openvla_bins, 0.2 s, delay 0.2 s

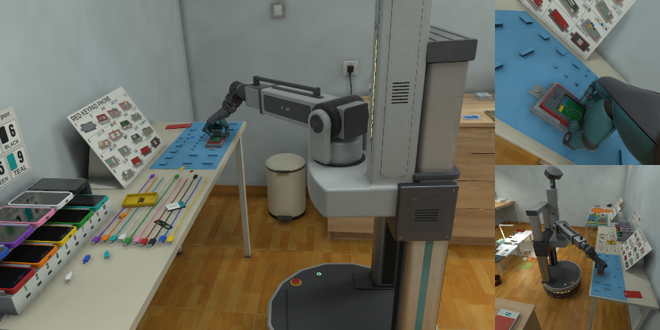R -130 -117 1788, 7 91 42, -98 -1 20, 17, tips 17 22 104, 17 73 104, 6 36 87, -9 31 79, -18 32 71. Base. Camera 1405, -7 -91 -40

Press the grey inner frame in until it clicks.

129 116 129 128 128 128 49 128 128 128 128 129 129 128 128 128 128 128 128 128 128 128 128 128 128
